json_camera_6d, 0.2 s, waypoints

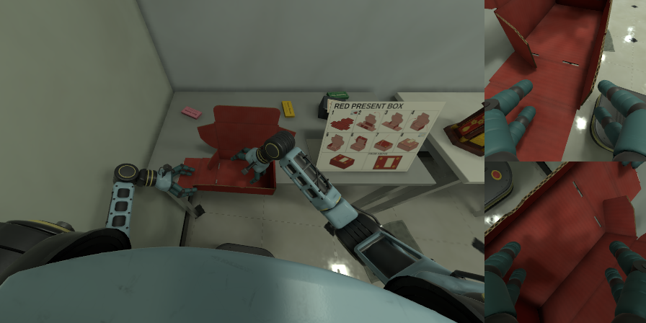R 14 24 643, -41 32 86, -63 -77 -2, 102, tips 19 -59 131, 19 59 131, -19 59 131, -19 -59 131. L -211 82 666, 79 15 60, 24 82 -52, 74, tips 19 45 131, 19 -45 131, -19 -46 131, -19 45 131. Base. Head 8 58. Camera 1432, 0 -53 -85
{"right": {"position": [0.014, 0.024, 0.643], "rotation": [-0.657, 0.550, -0.516, -0.634, -0.773, -0.017], "gripper": 0.102, "thumb": [0.019, -0.059, 0.131], "index": [0.019, 0.059, 0.131], "middle": [-0.019, 0.059, 0.131], "ring": [-0.019, -0.059, 0.131]}, "left": {"position": [-0.211, 0.082, 0.666], "rotation": [0.571, -0.548, -0.611, 0.236, 0.822, -0.518], "gripper": 0.074, "thumb": [0.019, 0.045, 0.131], "index": [0.019, -0.045, 0.131], "middle": [-0.019, -0.046, 0.131], "ring": [-0.019, 0.045, 0.131]}, "base": [0.000, 0.000, 0.000], "head": [0.141, 1.010]}

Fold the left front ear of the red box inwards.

{"right": {"position": [-0.008, 0.022, 0.651], "rotation": [-0.491, 0.664, -0.563, -0.706, -0.683, -0.190], "gripper": 0.107, "thumb": [0.019, -0.062, 0.131], "index": [0.019, 0.061, 0.131], "middle": [-0.019, 0.061, 0.131], "ring": [-0.019, -0.061, 0.131]}, "left": {"position": [-0.211, 0.082, 0.668], "rotation": [0.570, -0.549, -0.611, 0.239, 0.823, -0.516], "gripper": 0.074, "thumb": [0.019, 0.045, 0.131], "index": [0.019, -0.045, 0.131], "middle": [-0.019, -0.046, 0.131], "ring": [-0.019, 0.045, 0.131]}, "base": [0.000, 0.000, 0.000], "head": [0.141, 1.010]}
